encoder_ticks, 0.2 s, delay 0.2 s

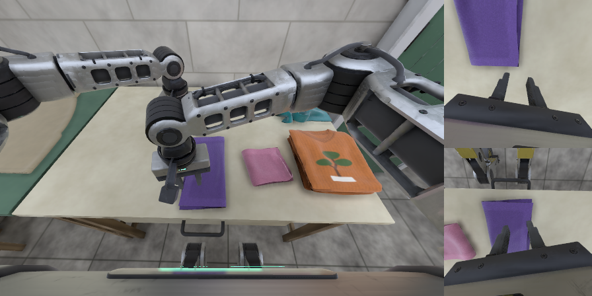R joints 89 -1 -97 105 87 -83 93, 285 86 872, -1 1 -100, -23 97 1, 36. L joints 90 29 -98 83 89 -79 45, 516 130 868, 5 -2 -100, 16 99 -1, 36. Torso joints 370. Base. Head 0 52. Camera 115 0 1236, 62 0 -79, 0 -100 0
3059,2036,943,3242,3040,1107,3107,36,3067,2381,930,2991,3058,1151,2557,36,370,0,0,2048,2049,2639

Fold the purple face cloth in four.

3061,2133,944,3260,3047,1118,2850,36,3062,2386,935,2970,3083,1143,2346,36,371,0,0,2048,2049,2639
